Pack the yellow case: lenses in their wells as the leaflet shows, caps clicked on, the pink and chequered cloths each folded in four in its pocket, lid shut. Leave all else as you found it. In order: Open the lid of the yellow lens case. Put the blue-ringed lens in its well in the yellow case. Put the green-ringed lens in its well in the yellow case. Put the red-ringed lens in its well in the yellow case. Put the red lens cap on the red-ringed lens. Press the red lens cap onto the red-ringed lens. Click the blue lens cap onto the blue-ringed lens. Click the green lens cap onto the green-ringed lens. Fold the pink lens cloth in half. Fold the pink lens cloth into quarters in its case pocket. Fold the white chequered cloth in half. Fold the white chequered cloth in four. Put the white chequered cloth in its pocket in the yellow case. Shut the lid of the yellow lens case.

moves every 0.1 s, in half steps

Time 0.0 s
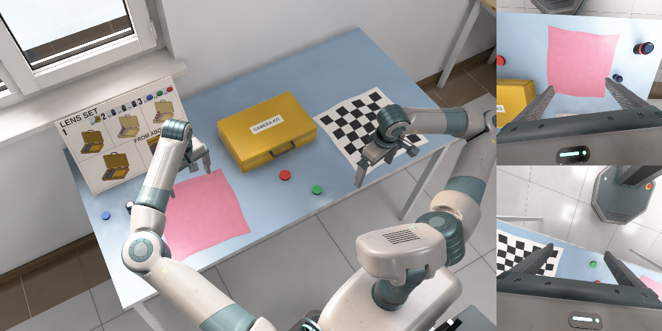C557 R589811439500600500422500437128e667773450 L443814434500600500422500437128e431758350

R499498498 L501498497
B503499498
B512495492
B525490484
B537485477
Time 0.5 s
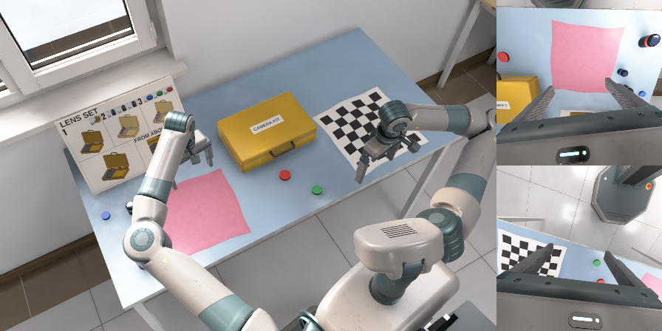C557 R591811444500600500420500440128e669773453 L445813444500600500420500439128e430758358

B545481472
R501500502 B549479469
B550478467
B548479468
B542482472
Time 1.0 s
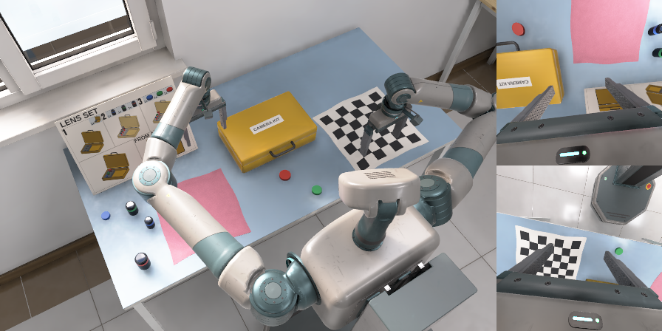C557 R599811469500600500414500449128e678773467 L454814485500600500414500449128e430758400

B534486478
B523491485
hold
R499496492
L498494490
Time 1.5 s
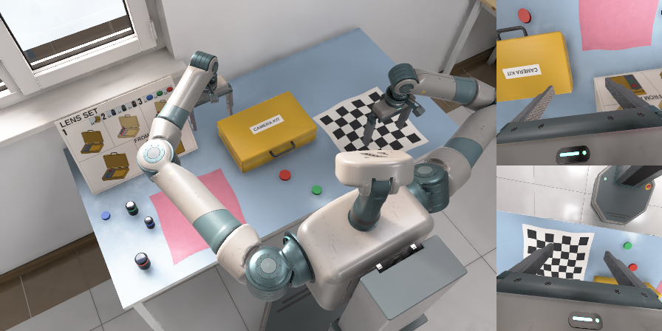C557 R602811476500600500412500452128e682773473 L458814497500600500412500452128e431758417

hold
hold
hold
hold
hold
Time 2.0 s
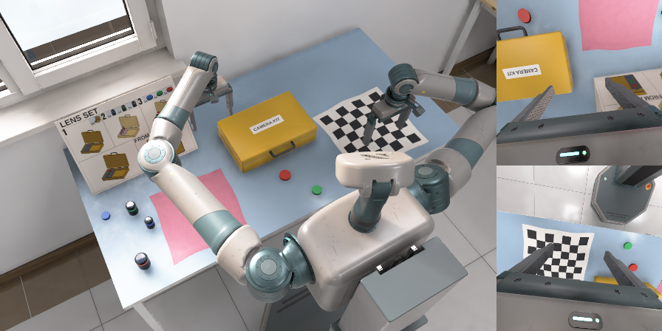C557 R603811476500600500412500452128e682773473 L458814497500600500412500452128e431758417

hold
hold
hold
hold
R497498497
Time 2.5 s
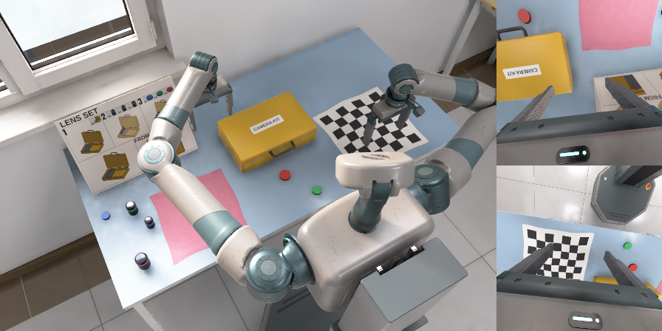C557 R602811476500600500412500452128e682773473 L458814497500600500412500452128e431758417

R492498497501504502500
R482500499501508502500
R470504502500514504500e481510517
R459506505498518505500e467508525
R448506505499524507500e464506529
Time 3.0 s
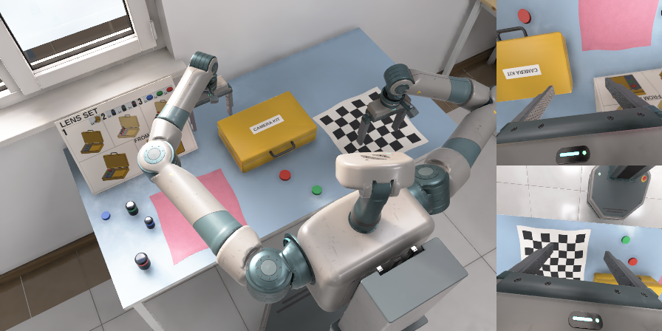C557 R596812477497600499408497462128e677775477 L458814497500600500412500452128e431758417

R437506506499528507500e457508536
R428506505500534509500e450510539
R419506505498538510500e436506543
R410506504498542510500e430502546
R404506500497544508500e423496549
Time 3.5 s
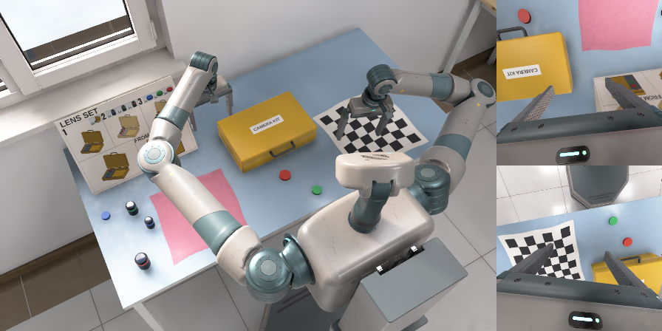C557 R581814478491600499401491486128e667776484 L458814497500600500412500452128e431758417

R397506499497546508500e421490550
R394504498497548508500e414486548
R394502496499550507500e409478546
R393500494499552507500e405474543
R396502491501552506500e401464539
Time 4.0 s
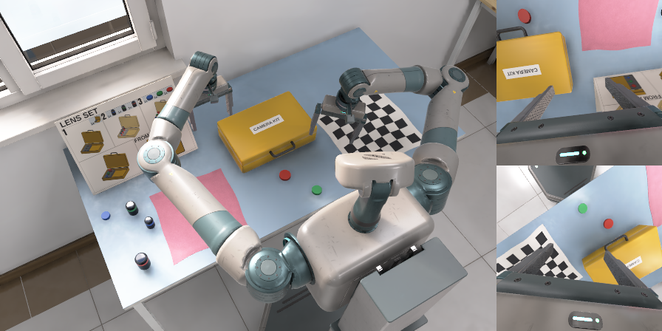C557 R558815478487599501404487523128e648772495 L458814497500600500412500452128e431758417

R397502488501552506500e404464535
R401502488502552506500e404454531
R406502489504552505500e400452526
R413500490504550505500e406448519
R419500489506548504500e411444515
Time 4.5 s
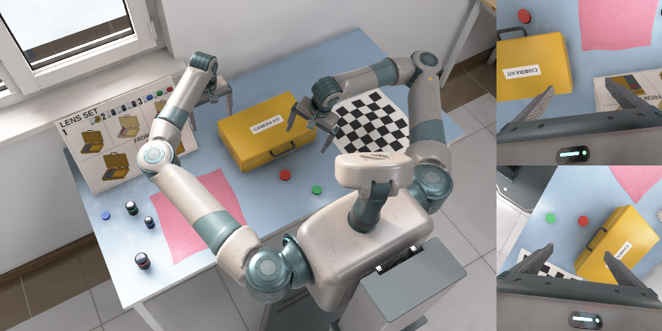C557 R537816477486599509420484558128e626761501 L458814497500600500412500452128e431758417

R429502492507544506500e416448508
R437502495507542506500e423448503
R446502495508538508500e432452499
R453504497507536506500e437454497
R460502498507532506500e446458495
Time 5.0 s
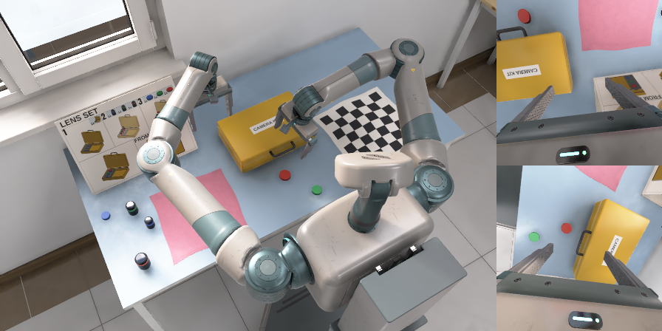C557 R524818476487597518442477578128e610750502 L458814497500600500412500452128e431758417

R467500499507526506500e454464494
R474500500507520506500e465468494
R482500499506516504500e472478495
R487498499503512503500e479486496
Re488496498
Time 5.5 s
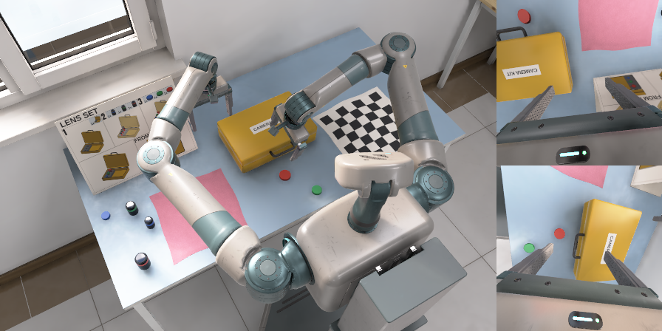C557 R519818476487596524454473584128e602743501 L458814497500600500412500452128e431758417

R497498499
hold
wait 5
R501496497
hold
hold
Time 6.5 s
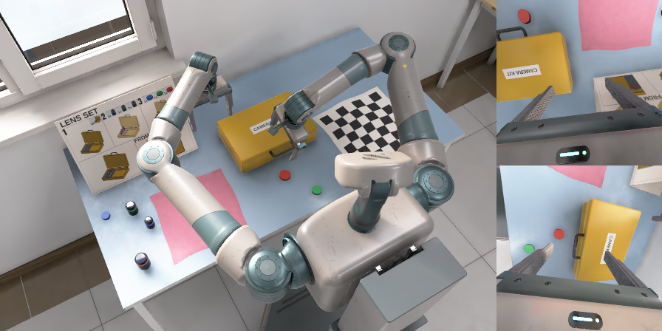C557 R519818476487596524454473585128e601742501 L458814497500600500412500452128e431758417

R501498497
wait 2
R501498497500500500460 L522498481511506495460
R501498497500500500460 L547498462521512493460
R501498497500500500460 L573498438534518487460
R500498496502500499460 L589496424541522484460
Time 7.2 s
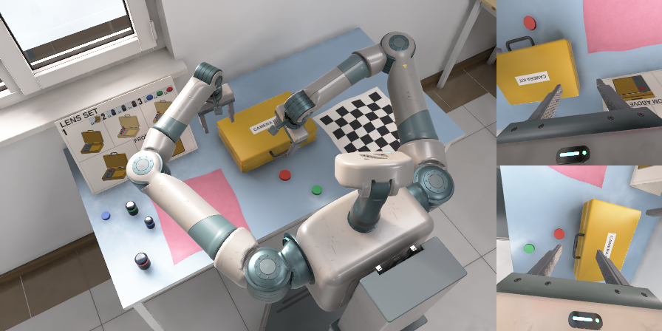C557 R519818476487596524454473585070e602742501 L466814491505599513409510459070e424761410

R501498497502500499460 L599496417546524480460
R499498498500500500469 L606498417548526479460
R499498498500500500500 L602512419547528477460e445564408
R500502500 L598528425547528477483
R502520499 L589554433549528477500
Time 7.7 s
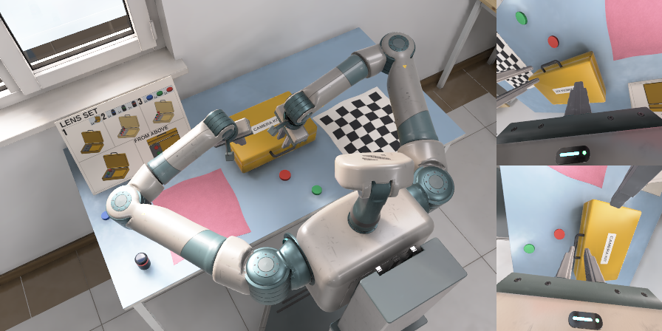C557 R519818476487596524454472584024e601743501 L489818473526584547407535488000e409778386

R502542499 L579576442550528478500
R500562500 L569594448550528478500
R499570503e489546505 L563600455548526479500
R496564506e491540504 L556600469540522482500
R499550507 L548596486533518486500
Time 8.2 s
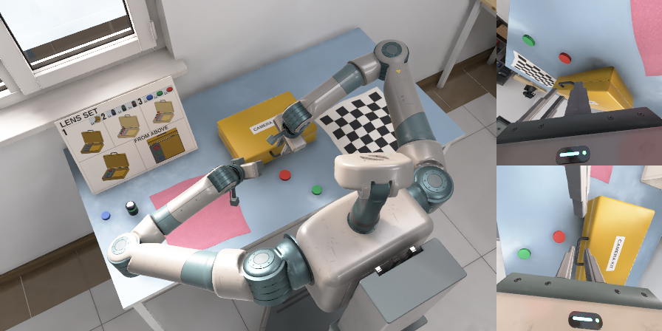C557 R518831477487596524454473584024e600750502 L501837465545563564413546516000e408800367

R500528504 L535582505521512493500
R502512504 L521564519
L511534519
hold
L501502502
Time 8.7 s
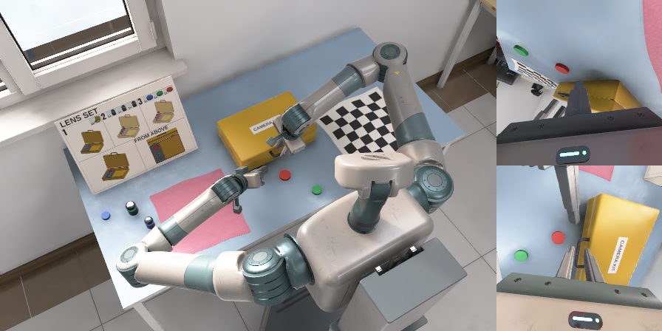C557 R518834477487596524454473584024e600753502 L504848468549557566415547523000e411811363

R501498497
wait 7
L503496497
hold
hold
hold
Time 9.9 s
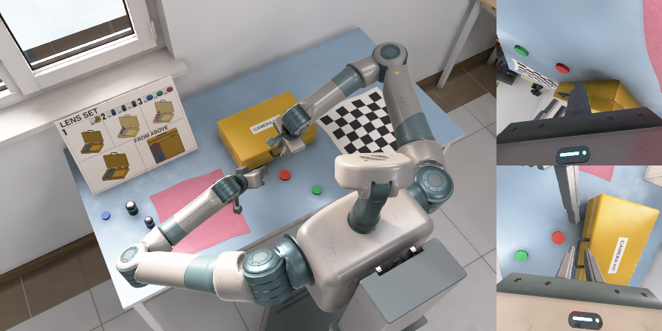C557 R518834477487596524454473584024e600753502 L504847467549557566415547522000e411811363

R501514502 L506506513
R497528503 L509514526
R496542506 L512520536
R495542509 L512518538
R497538508 L510516533
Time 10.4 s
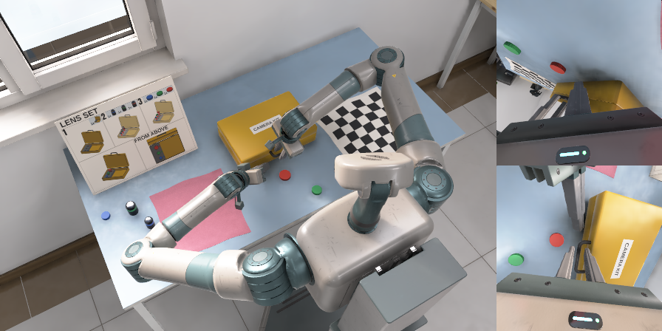C557 R517841479487596524454473585024e599757502 L506851474549557566415547522000e414813368

R498530505 L508512527
R499520503 L505508515500500500500
hold
hold
L502498499
hold
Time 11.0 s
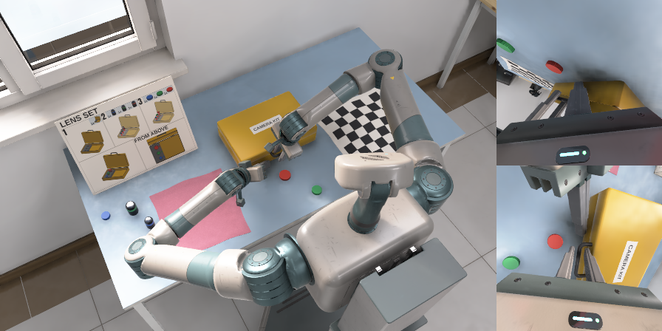C557 R517844480487596524454473584024e598760502 L507852477549557566415547522000e415814371

R502498499500500500476
L499498503
R501496497 L497498508
R504496494 L495500513e498488512
R506496489 L492502517e498488512
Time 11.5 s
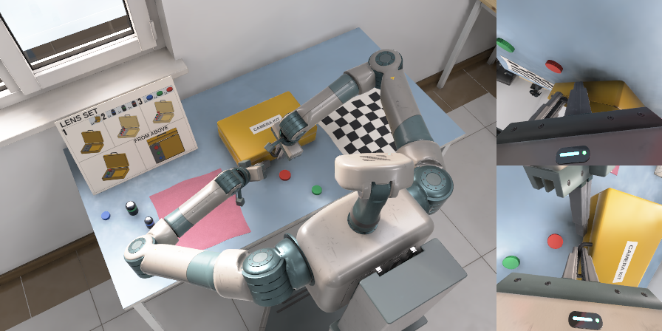C557 R517844480487596525454472584009e599760502 L507852477550558565415548523000e415813371

R506498489500502500500 Le500490511
L492502517
hold
hold
R507492486 L492504517
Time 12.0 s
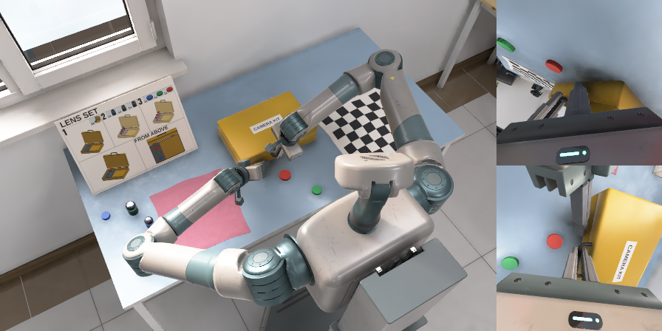C557 R517844480487596526454471584009e598760502 L506852477551558564416548523000e415812372

R505486487 L492506517
R505480487
R505478487
R506478489
R505482487
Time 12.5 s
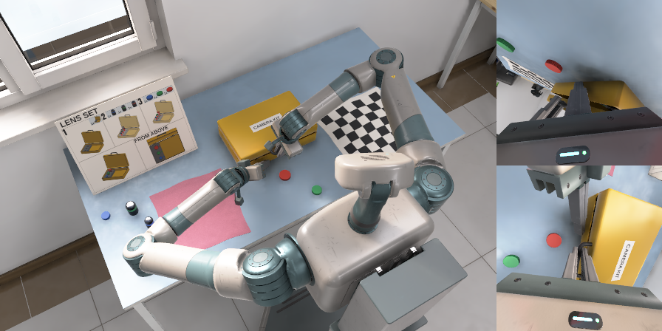C557 R517841480487596526455471584009e599758502 L506852477551557564416548524000e415812372

hold
R507490486
hold
hold
R505482491 L494498501
R501468497 L494486481
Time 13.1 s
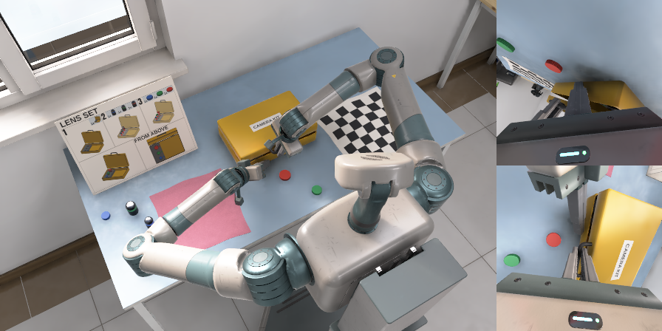C557 R517839480487596526455471584009e599757502 L506852477551557565416548524000e415812372

R496444506 L491464454
R492426517e505448496 L485438430
R484404529 L468420427493494503500
R480394539 L443416435483490507500
R472390551 L414436442472486512500
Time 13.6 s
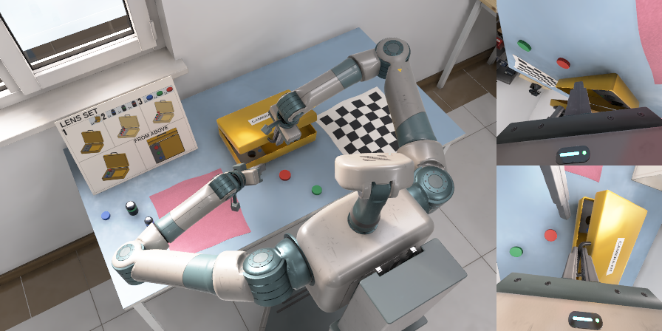C557 R515824484488597523454474585010e600747501 L501840465546560565413547518000e408805363

R467392560 L389464441466484513500e453400457
R460396570 L375490439464482513500e459408446
R457402577 L369500439464482513500
R452412586 L369504439466482513500
R450422590 L368504437466484513500
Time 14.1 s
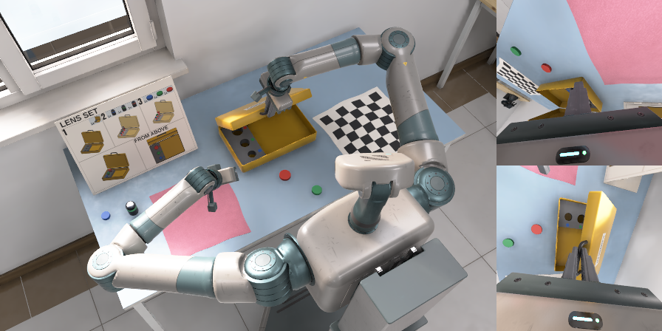C557 R506800500488597523455474585010e597735498 L472837451531580551408539494000e399784348

R446432596 L370504437467484514500
R444440601 L368504437467484514500
R441452604 L370504437467482514500
R438462608 L370502437466482513500e492458462
R438474608 L372502436466482513500
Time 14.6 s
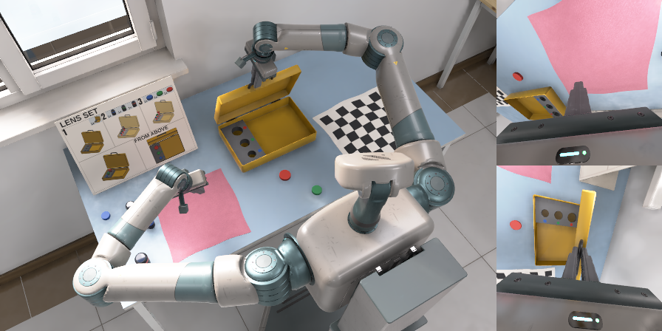C557 R495790521488597523455474585010e588733497 L446838439518592535407528476000e397777339

R439484605 L372500436467484514500
R446494596 L372502436467484514500
R453502584 L372500436467482514500
R463504566 L376500436469482514500
R473506549 L385498441471484513500
